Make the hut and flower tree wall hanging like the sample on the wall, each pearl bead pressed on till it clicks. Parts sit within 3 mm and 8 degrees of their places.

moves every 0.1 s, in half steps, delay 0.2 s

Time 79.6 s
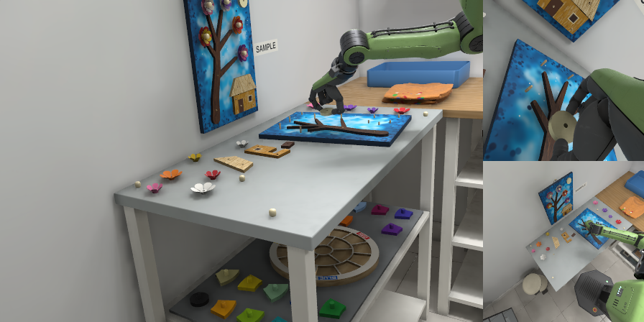C519 R553583570511598515442494581022t516522607i517572608m506545563r490543555e637533534

R478482603504530506500
R483486603503532508500
R486488605500534509500
R493496601498534508500
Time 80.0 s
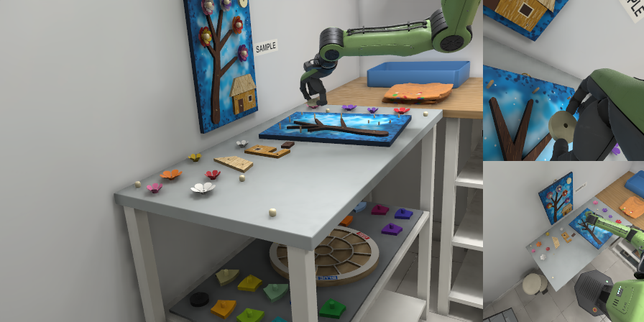C519 R547580591510598516462489592022t516522607i517572608m506545563r490543555e623531540

R496502598497532510500
R500512589495532511500
R506520579490532511500
R506534556488530512500
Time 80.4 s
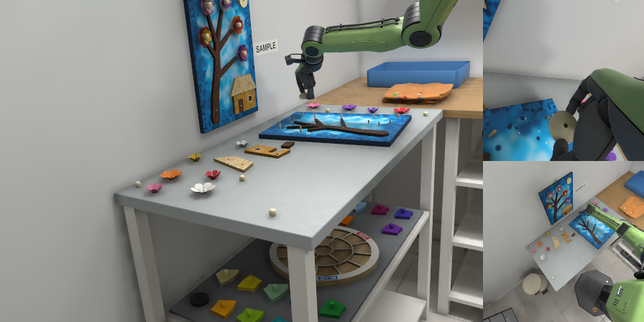C519 R544580613508599512487490599022t516522607i517572608m506545563r490543555e608527544

R506542537486526511500
R505532516489516508500
R503512504t501504499
R503502499
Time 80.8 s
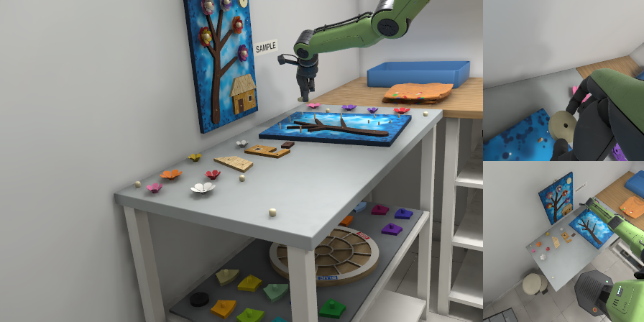C519 R545586625501600501509499600022t516522607i517572608m506545563r490543555e591519547

hold
hold
R493510492500494500500
R483524480500486500500
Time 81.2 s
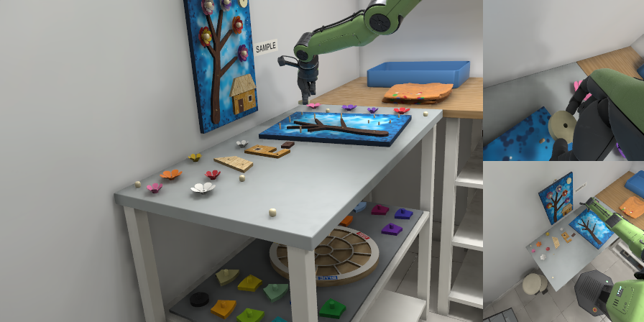C519 R545588626499600499512501599022t516521607i517572608m506545563r490543555e589517547

R486528480500486500500
R494522490502490501500
R499514497502494501500
R501506498500498500500
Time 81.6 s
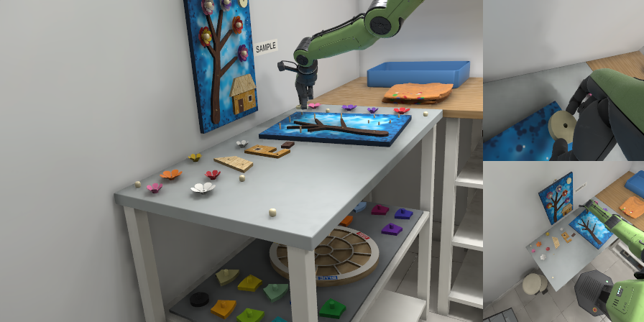C519 R543592623500600499505501600022t516521607i517572608m506545563r490543555e589519546

hold
R498498499
hold
hold
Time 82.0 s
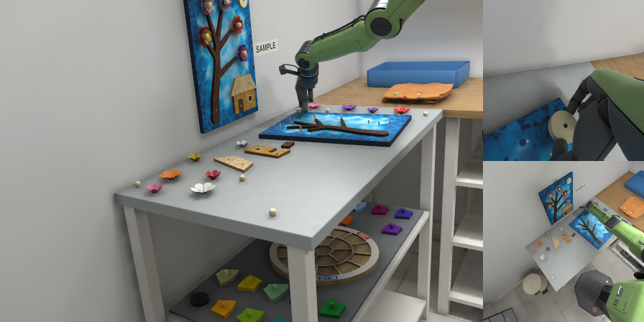C519 R543594623499600500502500600022t516521607i517572608m506545563r490543555e589520545

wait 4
R500500500
R500502500
R500506500e500508500
R500508500e502512501
R500508500e502510501
R500506500e500506500
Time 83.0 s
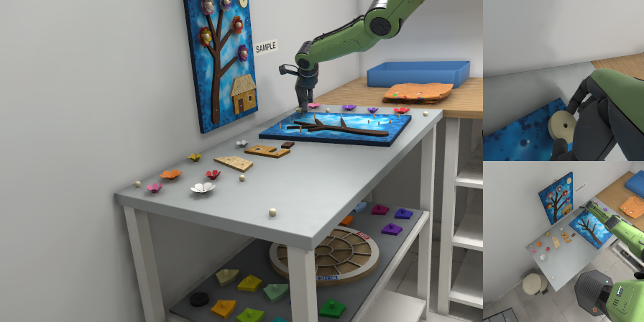C519 R543594623499600500502500600022t516521607i517572608m506545563r490543555e588520545

R501506498e500506500
R501506498t501505498e500506500
R500504500e500506500
hold
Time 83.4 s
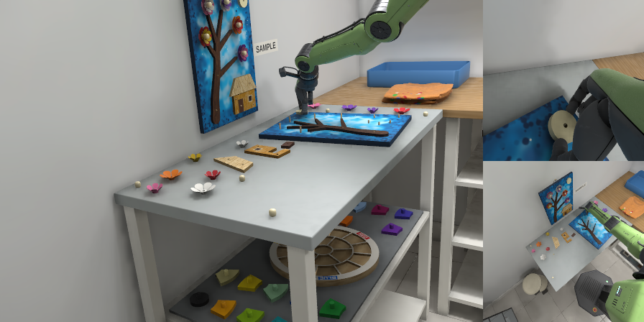C519 R543596623499600500502500600022t516521607i517572608m506545563r490543555e589522545

hold
Rt500504499
Rt500502499i500498499
Rt500499500i500501500
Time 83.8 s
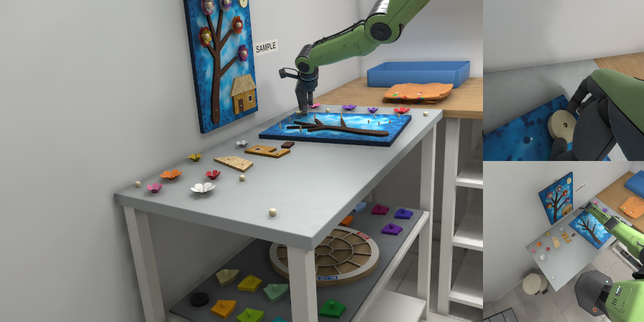C519 R543596623499600500502500600022t517522606i517572608m506545563r490543555e589522545

Rt500498500i500502500
Rt499497500i500502500
Rt498496500i500503500
Rt499495501i499505500m500499503r500499503
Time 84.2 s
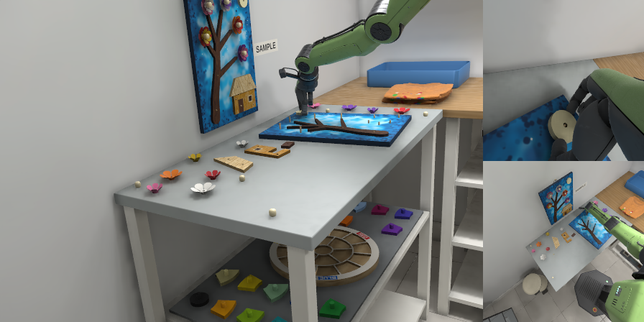C519 R543596623499600500502500600024t517520606i517574608m506545563r490543555e589522545

Ri499504500m500500506r500497506
Rt500498501m500500506r500497507
Rm500500506r500498506
Rm500499505r500500505
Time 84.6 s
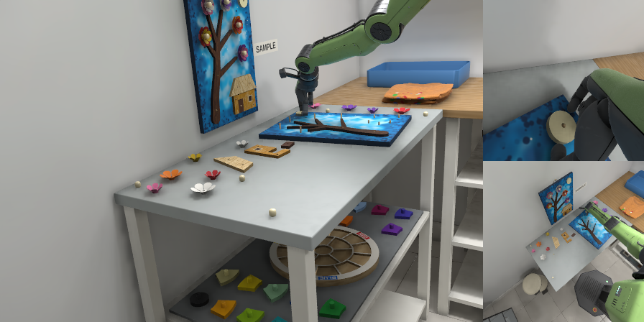C519 R543596623499600500502500600031t516515607i516578608m506544566r490542558e589522545

Rm500499504
hold
Rr500500501
Rm500500501
hold
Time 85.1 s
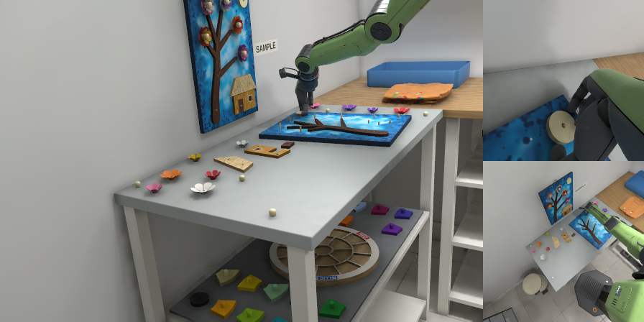C519 R543596623499600500502500600031t516515608i516579608m506544574r490540566e589522545

R500494500e500494500
R500482500e500482500
R501464498e503468499
R501450498e504460500
R503444499e506456501
R501446498e504456500
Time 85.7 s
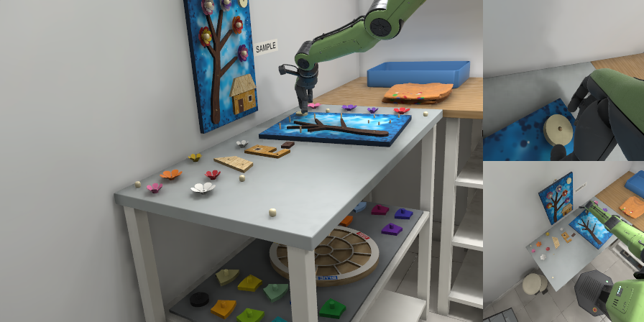C519 R542592623499600500502500600031t516515608i516579608m506544574r490540566e589519545

R500452500e502456501
R500464500e496454500
R500478500e492464498
R501492498e496484500
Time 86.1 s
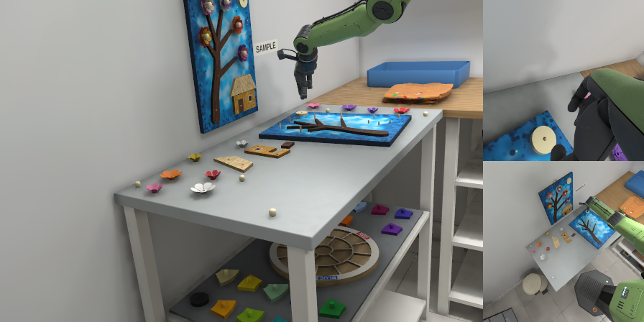C519 R543581623500600500503500600031t516515608i516579608m506544574r490540566e590509545

hold
hold
hold
hold
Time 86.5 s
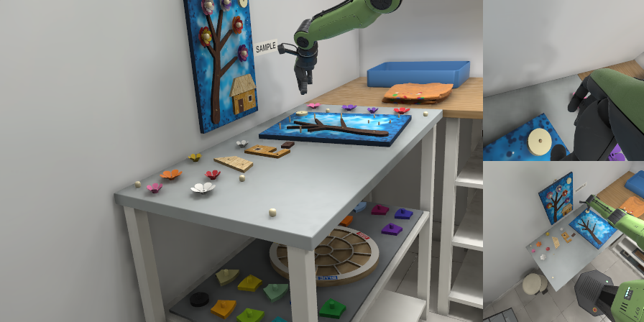C519 R543578623499600500502500600031t516515608i516579608m506544574r490540566e589504545

R507508477497514501500t501508499i501492500
R517520453492528503500t500505500i500499500
R526526439490536502500t500503499i500497499m500500498r500500498
R529522441493536501500t500503499i500495499m499500500r500501500
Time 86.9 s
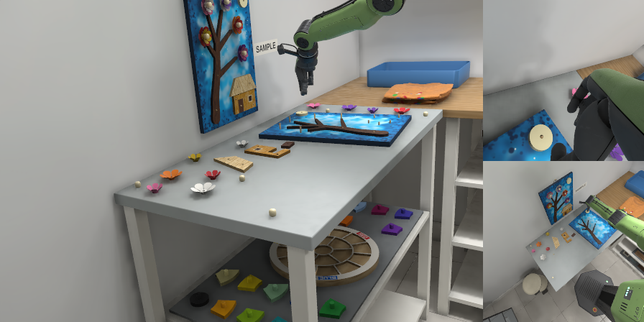C519 R544580620499600498509502600025t516519607i516575608m506544574r490540566e590506545

R530522439493536501500i501495500r500500501
R531520437496536500500i501495501m500500501r500500501
R534518436496538498500t500502500i500497500
R538516436497538496500
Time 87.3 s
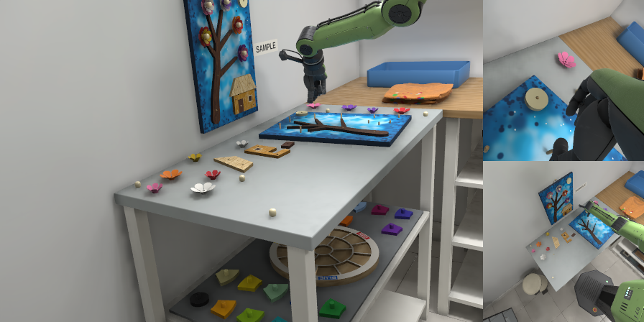C519 R550585607496600494535507593020t516522606i517571608m506544574r490540566e597513540

R541512435499536497500t501503500
R543508434502536496500t500500499i500497499m500500499r500500499
R548504434503536495500t501501500i500499500m500500501r500499500
R548502434504536496500i500499500m500499500r500500499
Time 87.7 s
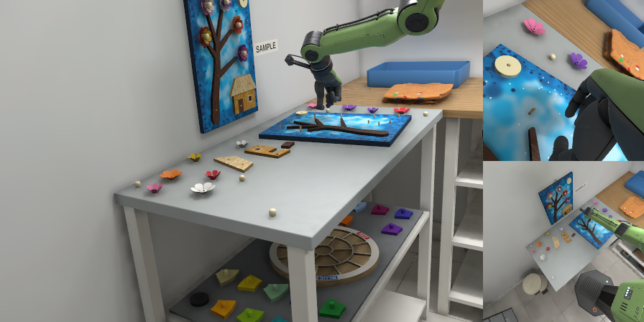C519 R558588593496600494559507581016t517525606i517568607m506544574r490540566e605518536

R551500434505536494500t500503499i500497499m500500498r500500498
R549498437505534494500t500501500i500501500m500501500r500500501
R530496461504520496500m500500501r500500501
R511498487
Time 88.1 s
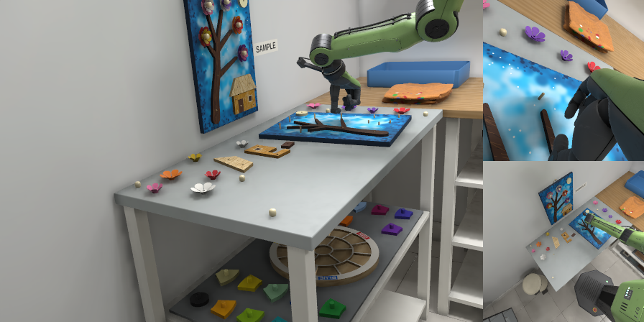C519 R569588579499600499578502562013t517526606i518566607m506543573r490540564e613523531

R500500500
R497502501498500499500
hold
hold
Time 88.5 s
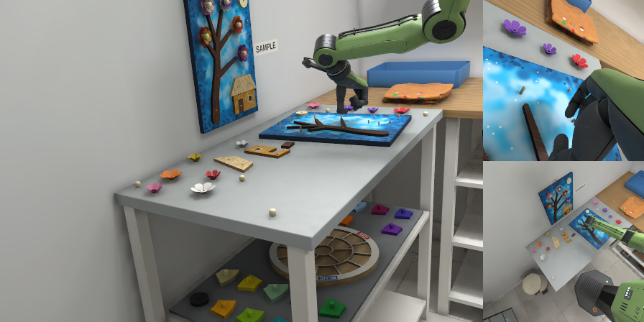C519 R572587576500600500582500558014t517526606i517568607m506543575r490540566e617524529

hold
B500500507
B500500521
B500500537
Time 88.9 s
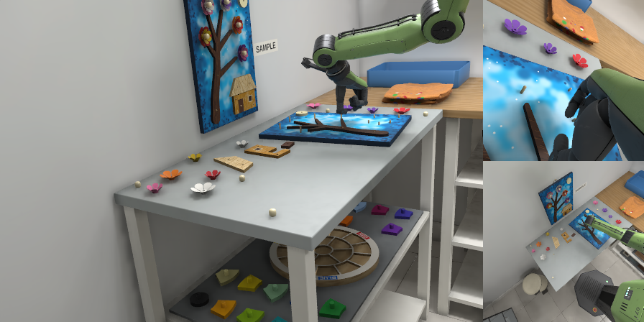C519 R572588576500600500582500558014t517526606i517568607m506543575r490540566e616524529

B500500550
R497498498 B500500560
B500500568
B500500574
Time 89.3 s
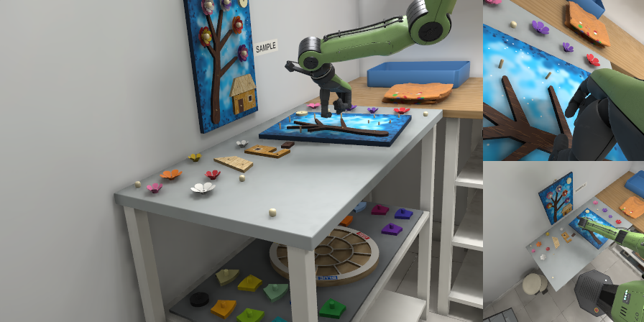C519 R556588569500600500575500567014t517526606i517568607m506543575r490540566e608524528

B500500574
B500500573
B500500568
B500500560
